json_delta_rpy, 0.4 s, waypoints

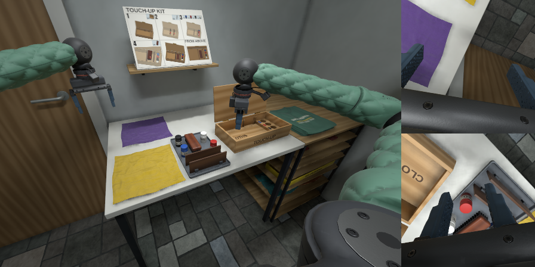R 533 -529 188, 0 0 -100, -70 72 -1, 43. L 904 -66 247, 0 0 -100, 0 100 0, 110. Base. Head -35 32. Camera 135 -57 521, 69 -48 -54, -57 -82 0

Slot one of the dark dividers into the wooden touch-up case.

{"right": {"position": {"x": 4.4, "y": 59.3, "z": -19.3}, "rotation": {"roll": 0.1, "pitch": 0.0, "yaw": 18.5}, "grip": 0.36}, "left": {"position": {"x": -0.1, "y": -0.1, "z": 0.0}}, "head": {"pan": 0.1, "tilt": 0.0}}
